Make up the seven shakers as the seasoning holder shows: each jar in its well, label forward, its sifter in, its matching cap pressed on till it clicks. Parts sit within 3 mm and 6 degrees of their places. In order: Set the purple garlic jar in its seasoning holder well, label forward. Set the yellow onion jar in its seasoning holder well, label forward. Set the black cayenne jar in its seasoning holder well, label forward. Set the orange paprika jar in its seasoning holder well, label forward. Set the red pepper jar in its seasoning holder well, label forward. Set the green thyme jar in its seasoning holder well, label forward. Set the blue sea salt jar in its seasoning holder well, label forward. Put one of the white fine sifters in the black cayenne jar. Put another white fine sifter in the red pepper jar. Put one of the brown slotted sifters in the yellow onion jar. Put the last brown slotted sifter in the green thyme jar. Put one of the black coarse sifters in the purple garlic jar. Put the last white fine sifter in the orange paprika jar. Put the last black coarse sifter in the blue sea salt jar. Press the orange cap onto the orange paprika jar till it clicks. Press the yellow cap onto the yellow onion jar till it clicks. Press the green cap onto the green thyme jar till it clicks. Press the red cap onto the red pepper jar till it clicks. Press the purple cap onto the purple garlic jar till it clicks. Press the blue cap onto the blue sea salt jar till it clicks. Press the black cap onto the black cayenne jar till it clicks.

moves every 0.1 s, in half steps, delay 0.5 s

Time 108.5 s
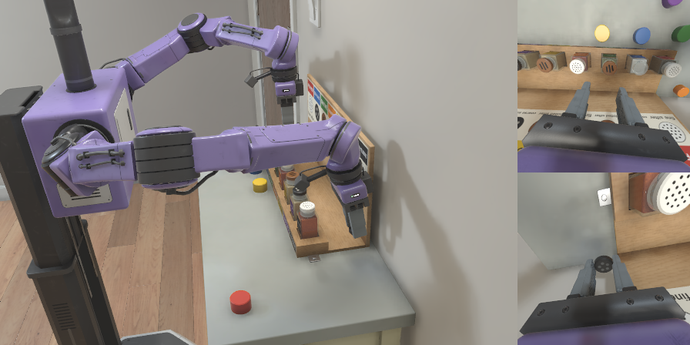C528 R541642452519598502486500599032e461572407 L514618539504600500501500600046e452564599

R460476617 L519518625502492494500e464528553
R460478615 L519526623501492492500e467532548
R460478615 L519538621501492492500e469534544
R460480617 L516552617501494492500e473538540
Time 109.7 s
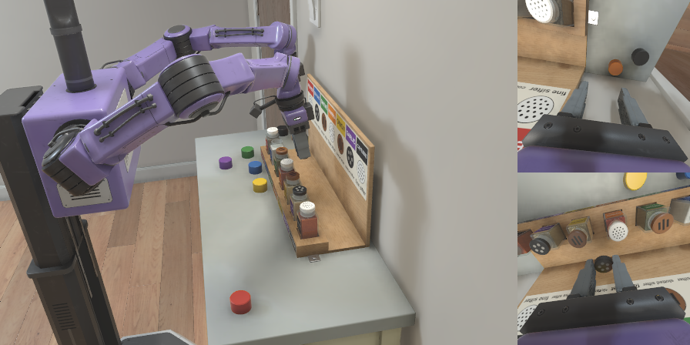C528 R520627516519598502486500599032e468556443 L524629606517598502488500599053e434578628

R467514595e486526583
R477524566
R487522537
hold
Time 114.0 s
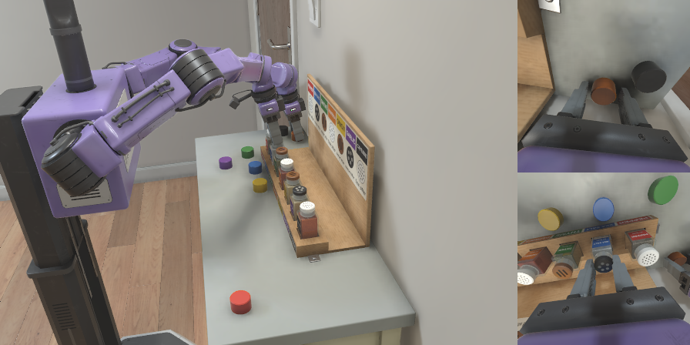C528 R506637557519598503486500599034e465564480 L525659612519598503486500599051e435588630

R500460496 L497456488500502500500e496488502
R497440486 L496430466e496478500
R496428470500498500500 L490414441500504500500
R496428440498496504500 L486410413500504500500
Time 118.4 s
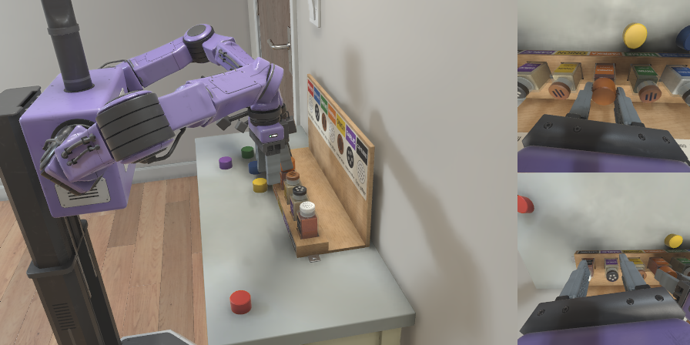C528 R498621475500600500470500595054e453559406 L511638520521598499504500600039e457571591

L498488500
L498488500
hold
hold
hold
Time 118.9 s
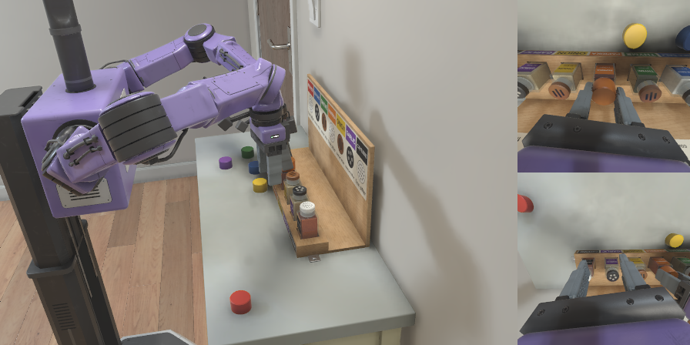C528 R499622475500600500470500595054e453559406 L511638520520598499504500600039e457571591

L500506500
L500510500
L498512500
L500506500500500498514
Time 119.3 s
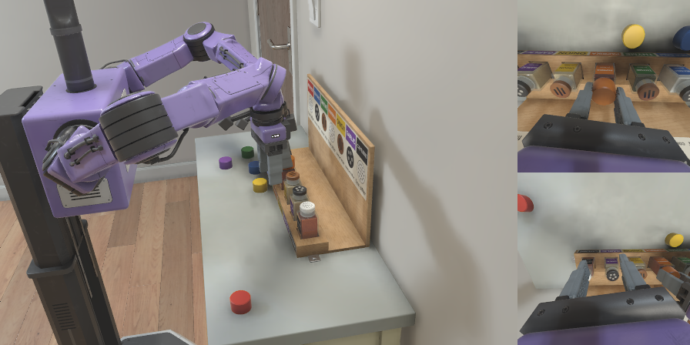C528 R499622475500600500470500595054e453559406 L511637520519598500504500600039e457570591

Le502508502
L500504500500500500500
L500502500
R500498502 L500496500
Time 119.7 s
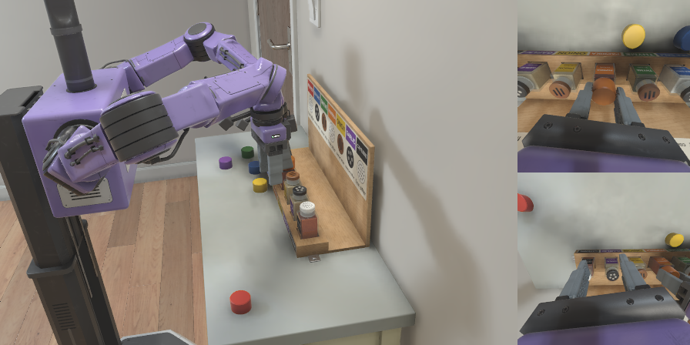C528 R499622475500600500470500595054e453559406 L511638520519598500504500600039e457570591

R499492510 L500476500
R496488522 L498456502
R493492545 L495440508
R491504565 L490438523500500502500e483474521
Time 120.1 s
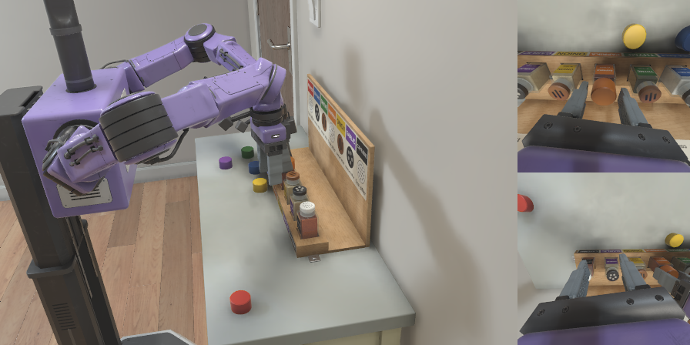C528 R499622475500600500470500595054e453559406 L511638520519598500504500600053e457571591

R488516581e534488558 L476458554500500506500e475484550
R488526589e539494563 L464484587501500508500e465496579
R488532591e539498567 L454508610501500510500e455504595
R486536591e537498574 L450518618501500510500e447512602
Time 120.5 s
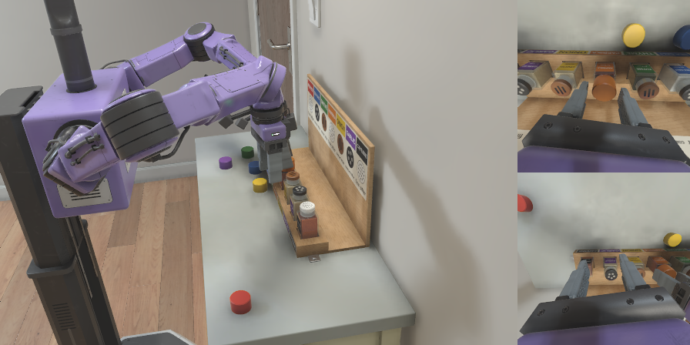C528 R499621477500600500470500595054e453558407 L511635520519598499504500600053e456569591

R485546597e538504582 L446526620501500510500e443520598
R483554603e539510592 L446532618501500512500e436526595
R486562609e537520600 L446538618501500512500e432530587
R485568607e533526602 L448542618501500512500e430534581
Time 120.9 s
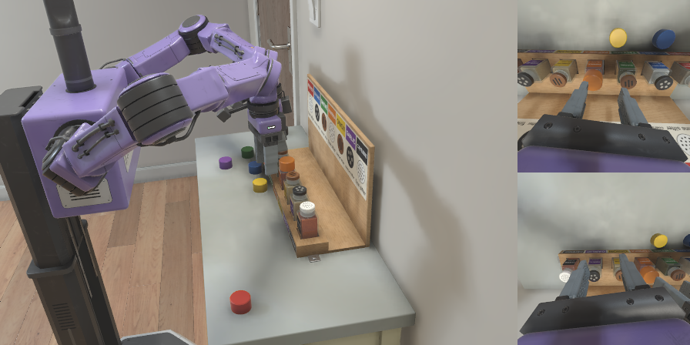C528 R497623490500600500470500595054e458556417 L507627528517599500504500600053e452566599

R487576601e531536596 L448548618501500512500e425540575
R488578587e524540587 L450552614501500512500e425544567
R490570561e519538565 L451560606503500510500e426546557
R494556534e513530539 L457566595503500508500
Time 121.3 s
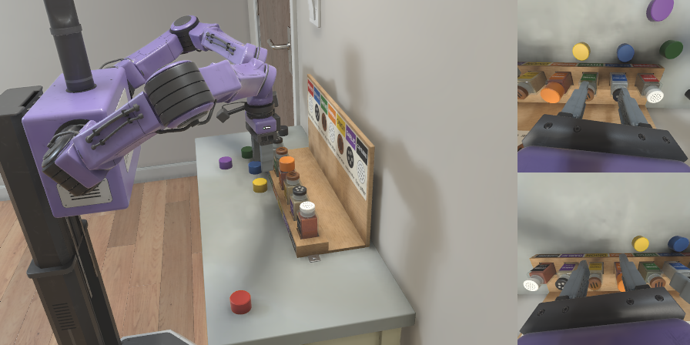C528 R495631508499600500470500595054e465556432 L498631550511599499504500600053e442569617

R499534514e507518518 L467564569502500506500
Re502508506 L481552541
L491532517500500504500
L496514506500500502500
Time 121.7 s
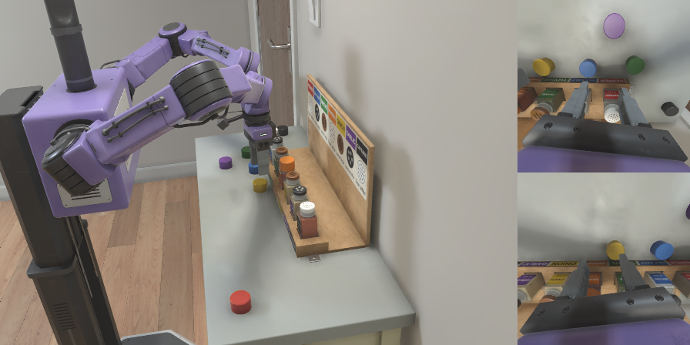C528 R492644526499600500470500595054e471562450 L489639571505600499504501600053e428576632

hold
hold
hold
R500522500
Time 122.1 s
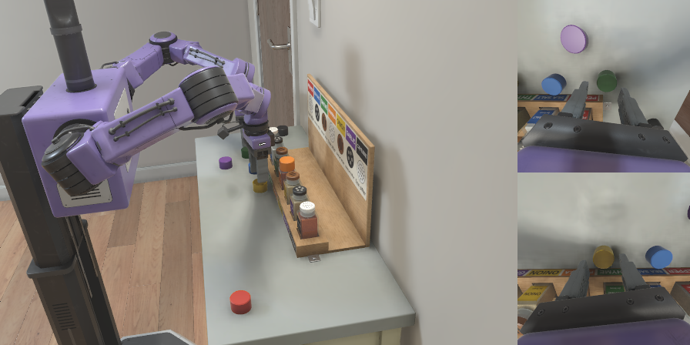C528 R491652531500600500470500595054e473566455 L482650585501600500504500600053e418583639

R500542500
R500548500498500500500
R500532500
R500516500e504512502
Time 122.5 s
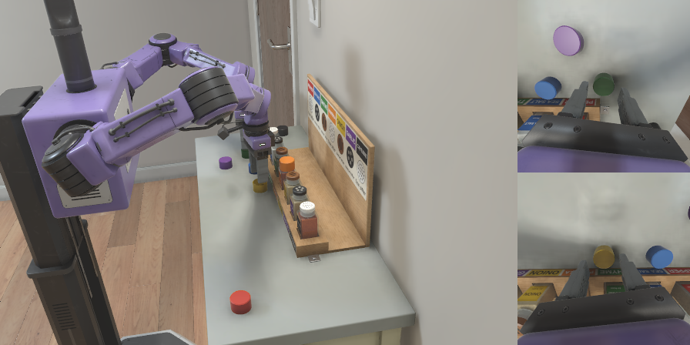C528 R492651531500600500470500595054e473566455 L482652586500600500504500600053e418584639

hold
hold
R500500498500500500460
R500500500500500500460
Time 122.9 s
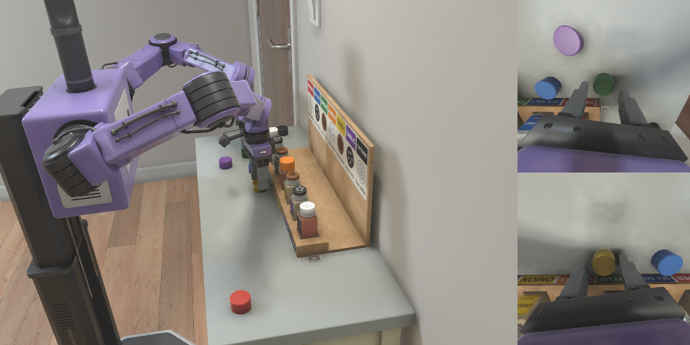C528 R492658531500600500470500595054e473568457 L482652586500600500504500600053e418584639

R500500500500500500460
R500500500500500500490
R500496500500500500490
R500480498500500500490
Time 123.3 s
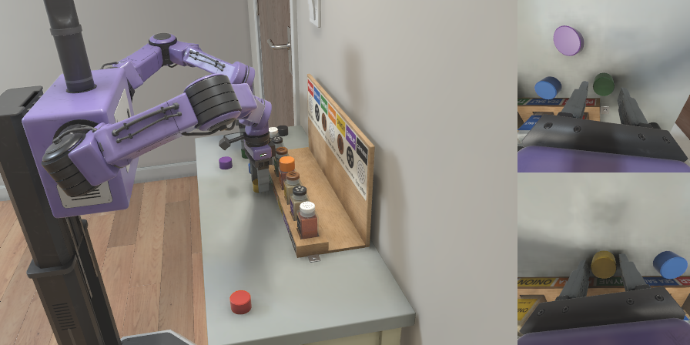C528 R492659531500600500470500595054e474570457 L482652586500600500504500600053e418584639

R500456498
R502424496e489466481
R505402492e484458475
R515388481e480452467
R522386468500500500500e477452463
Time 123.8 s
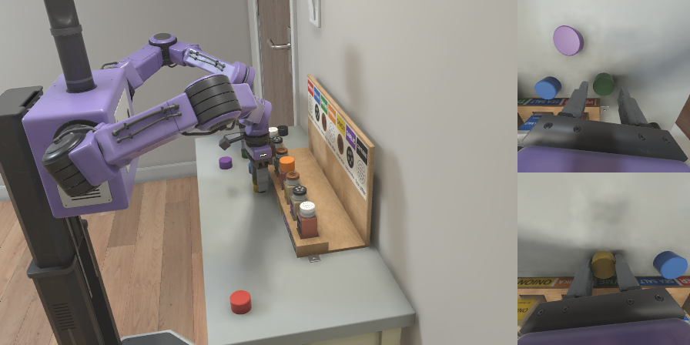C528 R492659531500600499470500595039e474570457 L482652586500600500504500600053e418584639

R533394454e479462453
R544406441e482472449
R557428426e486484445
R564448415e490494443
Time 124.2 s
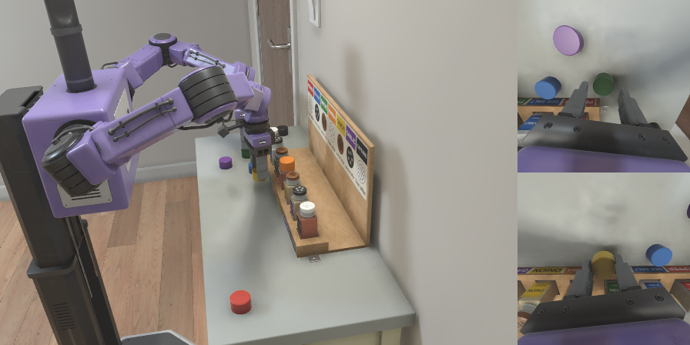C528 R492647530500600500470500595039e472564454 L482652586500600500504500600053e418584639

R568480409e496510442
R564506413e500520448
R548526435e505524462
R529532460
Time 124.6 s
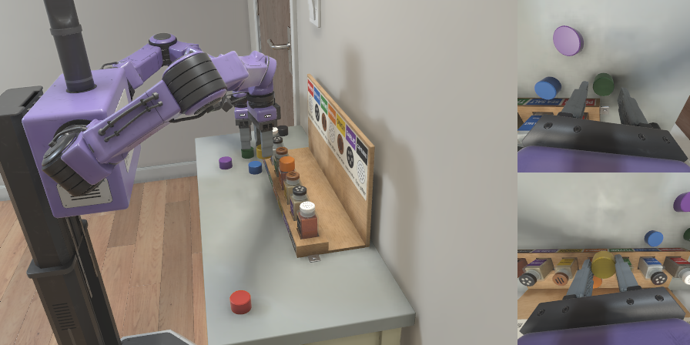C528 R498628523500600500470500595039e468557446 L482652586500600500504500600053e418584639

R513524483 L500500500
hold
hold
R500500500
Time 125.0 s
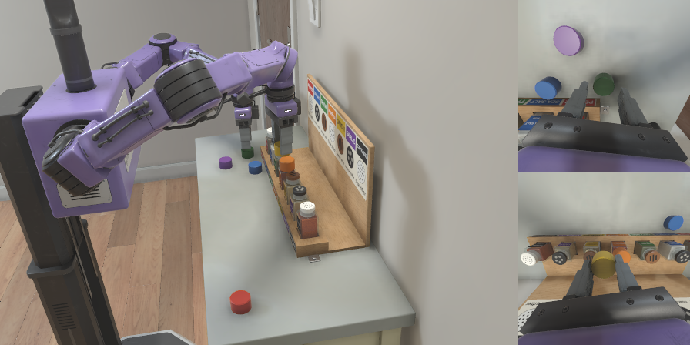C528 R509622507500600500470500595039e467557435 L482652586500600500504500600053e418584639

hold
R500502500
R500512500
R500524500
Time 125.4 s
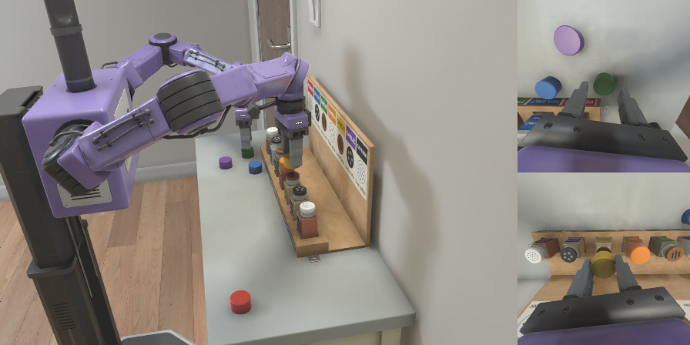C528 R513627502500600500470500595039e468560432 L482652586500600500504500600053e418584639

R500530498
R500530498
R500530500
R498530500
R498530500
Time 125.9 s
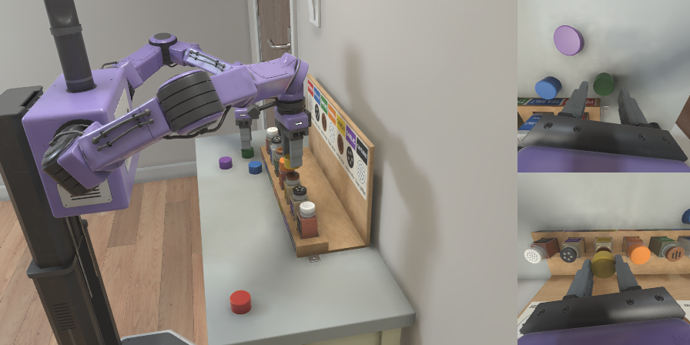C528 R513627502500600500470500595039e468560432 L482652586500600500504500600053e418584639

R500528500
R500528500e508518497
R500530500
R500530498
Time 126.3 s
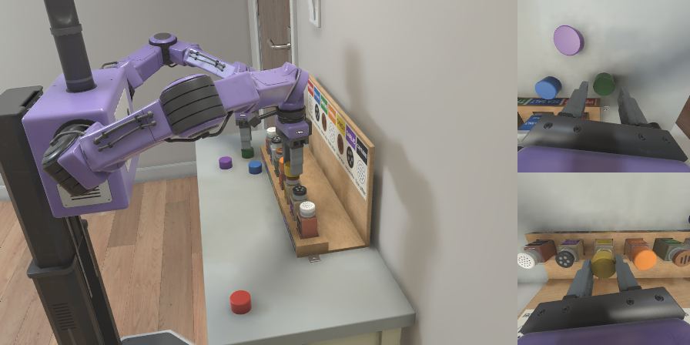C528 R513633502500600500470500595039e469562432 L482652586500600500504500600053e418584639

R500536498
R500540498
R500542498
hold
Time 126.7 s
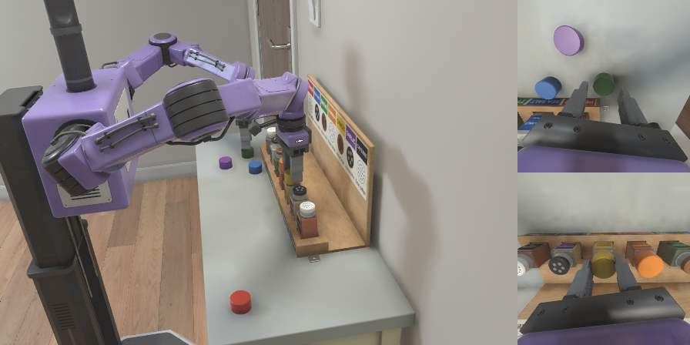C528 R513638502500600500470500595039e470564433 L482652586500600500504500600053e418584639

R500540498
R500526498
R500510498
R500496498
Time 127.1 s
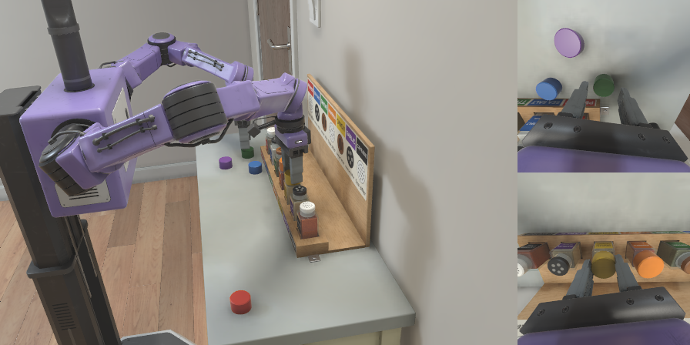C528 R513638502501600500470500595040e470565432 L481651586500600500504500600053e418583639

R500484498
R500482498
hold
R498494500
hold
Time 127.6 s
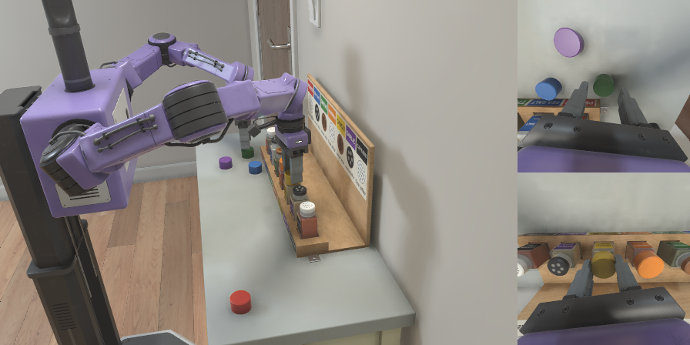C528 R513638502501600500470500595039e470565432 L482652586500600500504500600053e418584639

hold
R500508500 L500524500
R500514500e504514496 L500542500
R500514500 L500546500
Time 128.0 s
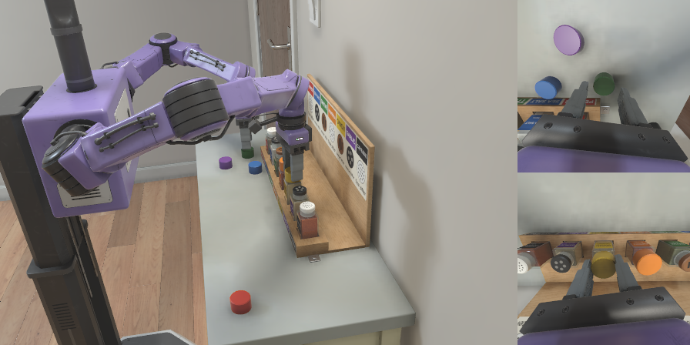C528 R513636502500600500470500595039e470563432 L482651586500600500504500600053e418584639

R500508500 L500532500
R500502500 L500516500
hold
hold
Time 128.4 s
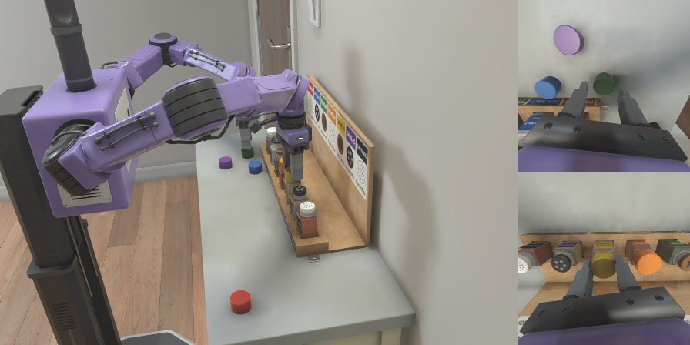C528 R513636502500600500470500595039e470563433 L482652586500600500504500600053e418584639

R500502500500500500514 L500500500500500500460
R500502500 L500500500500500500460
L500500500500500500460
hold
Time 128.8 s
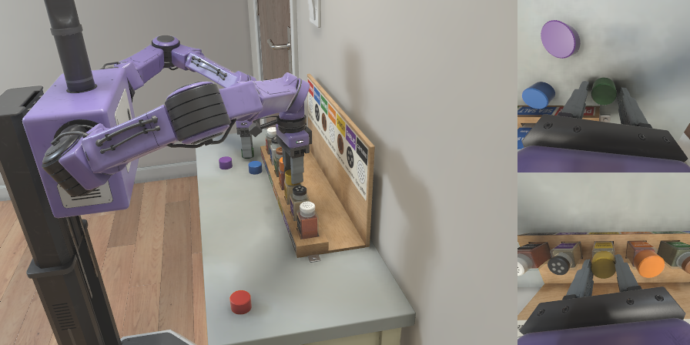C528 R513638502500600500470500595039e470565432 L482659586500600500504500600053e419586638

hold
hold
R500496500 L500498498
R500478500 L500482498
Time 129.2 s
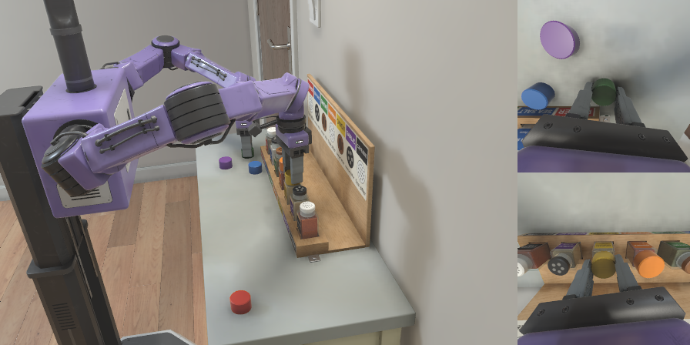C528 R513638502500600500470500595039e470565432 L482659586500600500504500600040e419586638

R498456498 L502460494
R495440492502496500500 L509434483
R493438480502492498500 L516414471
R485454455502482494500e476488446 L525408454e536458473
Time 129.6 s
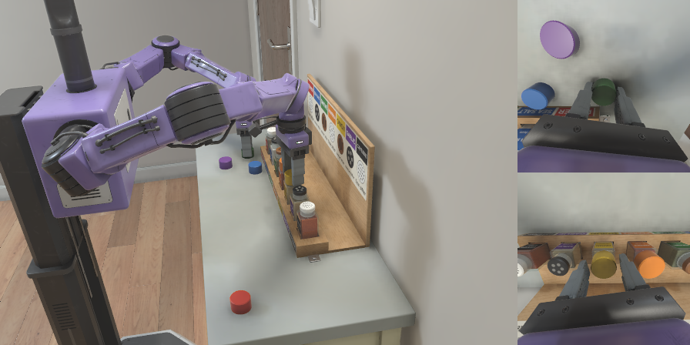C528 R513638502500600500470500595053e470565432 L482659586500600500504500600040e419586639

R477476429503472492500e468504418 L534410437e550456464
R470496410505464492500e460520395 L541420423e563454449
R467504402505460492500e450532387 L546428415e566454441
R463510400505458490500e442542388 L548440410e567456433
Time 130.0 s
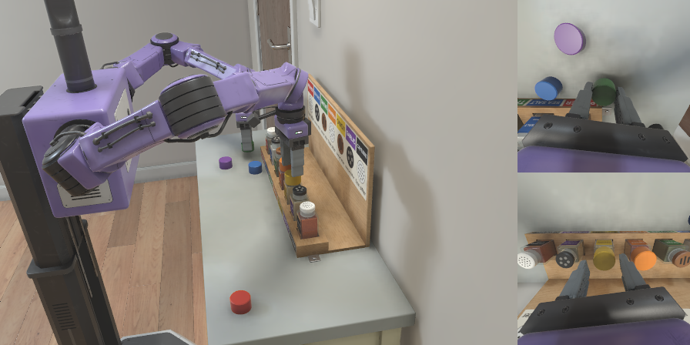C528 R513631501500600500468500595053e469562432 L483651584500600500504500600040e419583638

R461514402505458490500e434552390 L552448408e567462427
R461518402507458491500 L554458406e566468419
R463520402507458491500 L553468402e564476415
R463522400510458493500 L553482402e560486414
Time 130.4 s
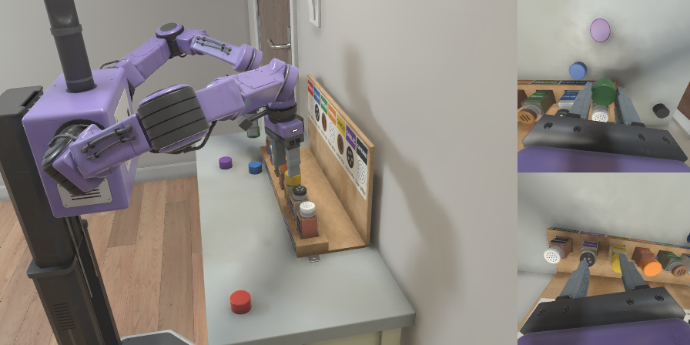C528 R509626489505600503452500588053e463562418 L489635573500600500504500600040e427575632

R461522402510458493500 L550494408e554496416
R461526402510460493500 L539508431e542506435
R461528404510460493500 L525516456
R459528405510458495500 L513516481
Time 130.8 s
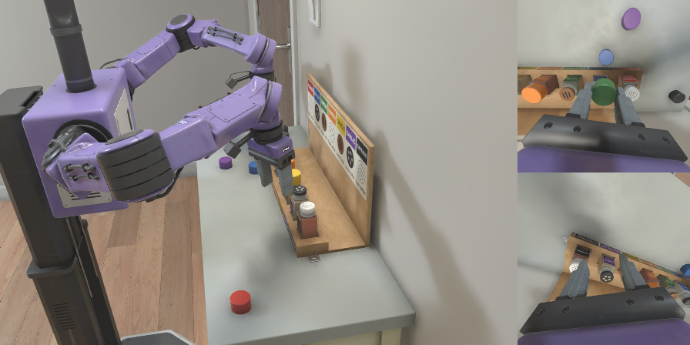C528 R502628471510599510431500572053e451571398 L499626556499600500504500600040e440567619

R459530405510458495500 L504510496
R459534403510458497500
R459540403510458497500
R459548405510460497500
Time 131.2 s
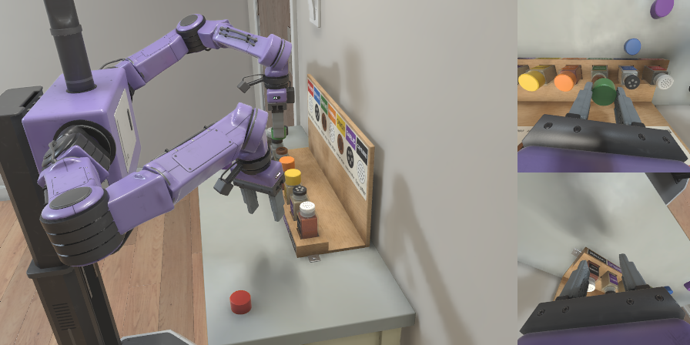C528 R495633453512597519414500552053e433584383 L507625540499600500504500600040e450566603

R462554410510462499500
R471552432508472499500
R483546457504482500500
R493530482502492500500
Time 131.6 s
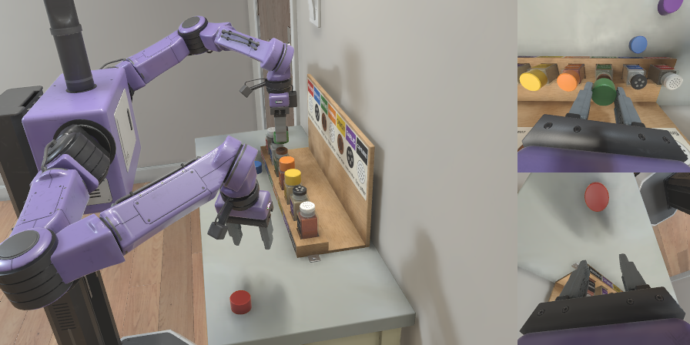C528 R488638435508596528404500528053e414598378 L508627539500600500504500600040e452567601

R498514494
hold
hold
L500512500
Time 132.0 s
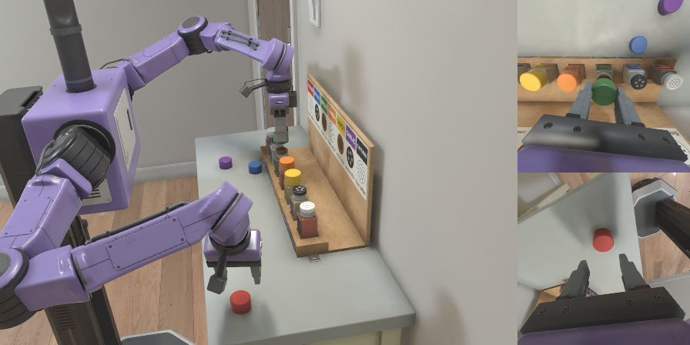C528 R481647420503593536400500506053e400607379 L508627539500600500504500600040e452567601

L500524500
L500532500
L500530500
L500528500
L498530500
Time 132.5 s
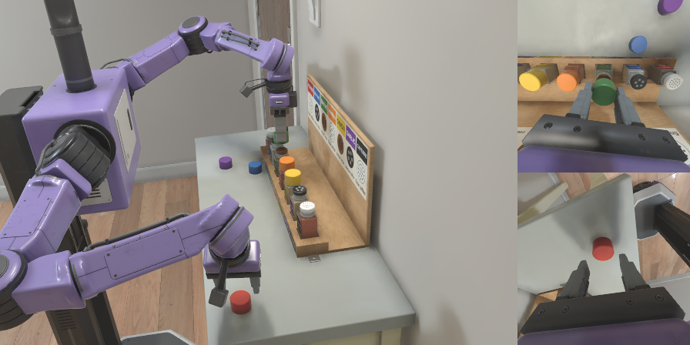C528 R481650419502593536400500504053e399608379 L508627539500600500504500600040e452567601

L500530500e506518502
L500530500e506520502
L500528500e506518502
L500528500e504514502
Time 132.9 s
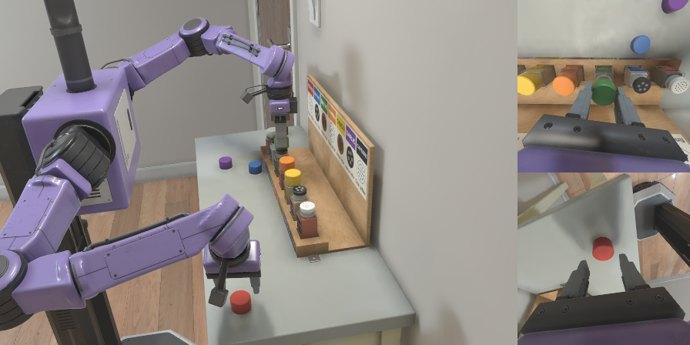C528 R481650419502593536400500504053e399608379 L508632539500600500504500600040e452569601

L498530500e504514502
L500536502
L500540502
L500540502
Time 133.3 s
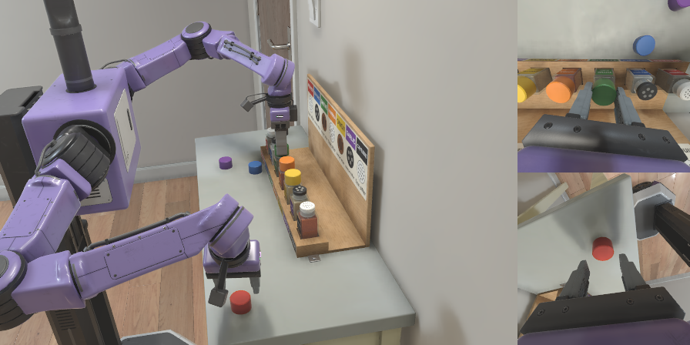C528 R481650419502593536400500504053e399608379 L508637539500600500504500600040e453571601

L500540502
L500534502
L500518502
L500502502
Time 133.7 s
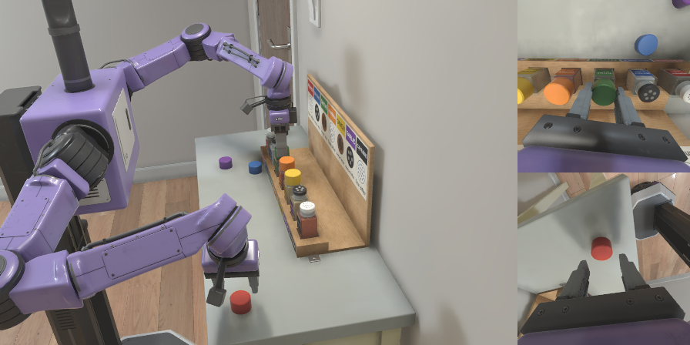C528 R480650419502593536400501504053e399608379 L508638539502600500504500600040e454572602

L500488502
L500474502
L500474500
hold
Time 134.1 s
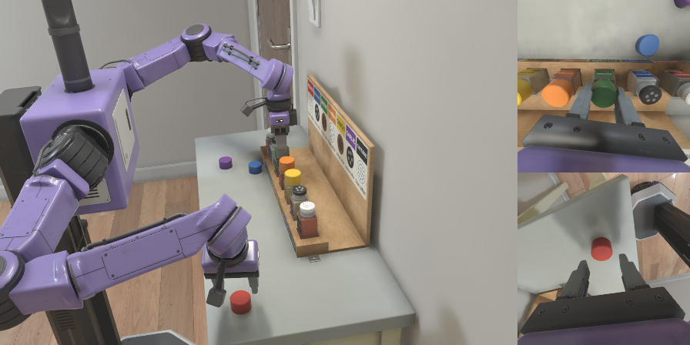C528 R480650419502593536400501504053e399608379 L508639539502600500504500600040e454573602

L498494500
hold
hold
hold
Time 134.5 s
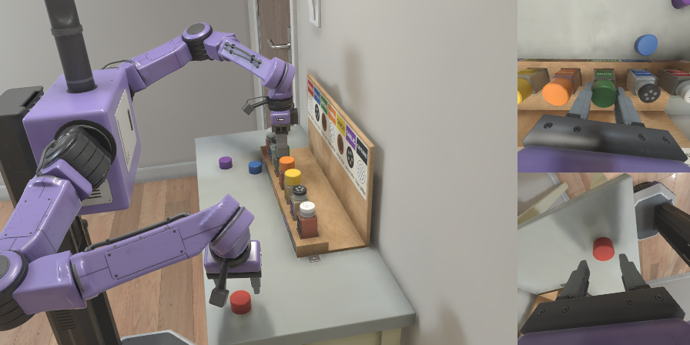C528 R481650419502593536400500504053e399608379 L509638539500600500504500600040e453571601

hold
R498516498
R496532498 L500502500
R498542498 L500512500e504512502
